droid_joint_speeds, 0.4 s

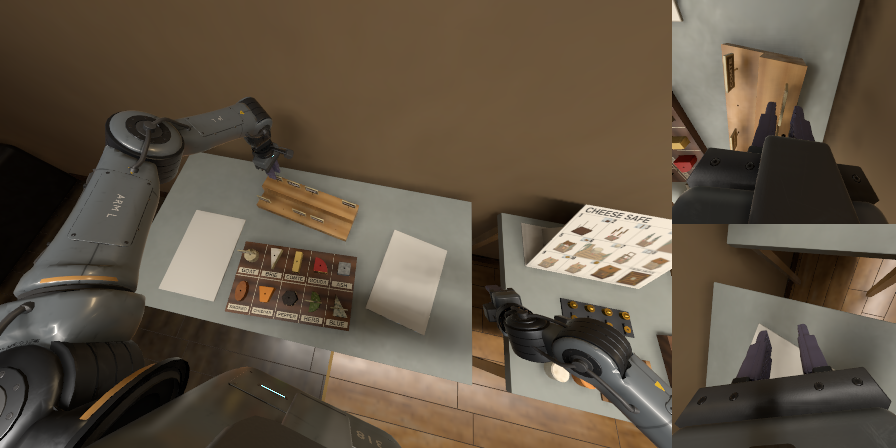R joints 60 79 -87 129 -54 -48 6, 409 -373 215, 49 -17 -86, -77 -54 -34, 36. L joints 85 34 -128 50 -54 22 -156, 588 426 131, -1 -1 -100, 100 -1 -1, 22. Torso joints 558. Base. Head 22 69. Camera 212 21 866, 34 13 -93, 37 -93 0

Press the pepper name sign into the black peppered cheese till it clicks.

[0.00, -0.01, 0.00, 0.00, 0.00, 0.00, 0.00, 0.61, -0.17, -0.12, -0.03, -0.23, 0.11, 0.05, -0.01, 0.77, 0.000, 0.000, 0.000, 0.000, 0.00, 0.00]
